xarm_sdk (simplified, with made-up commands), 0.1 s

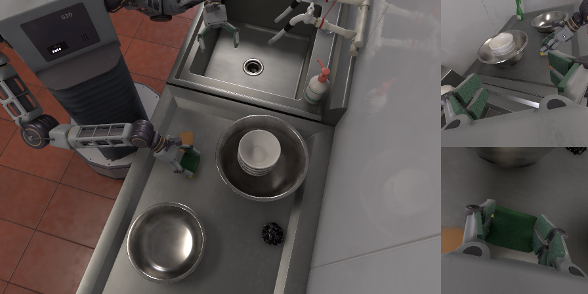R 643 205 21, 49 50 -71, 71 -71 0, 74. L 375 481 241, 87 -27 -41, -30 -95 0, 112. Camera 1101 89 1226, -35 19 -92, 48 88 0
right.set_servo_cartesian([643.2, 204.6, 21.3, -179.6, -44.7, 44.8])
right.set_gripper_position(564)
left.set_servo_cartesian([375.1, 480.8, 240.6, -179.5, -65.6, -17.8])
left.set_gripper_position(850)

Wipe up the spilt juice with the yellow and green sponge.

right.set_servo_cartesian([643.6, 204.6, 18.4, -179.6, -44.7, 44.8])
right.set_gripper_position(534)
left.set_servo_cartesian([375.3, 480.9, 240.5, -179.4, -65.6, -17.9])
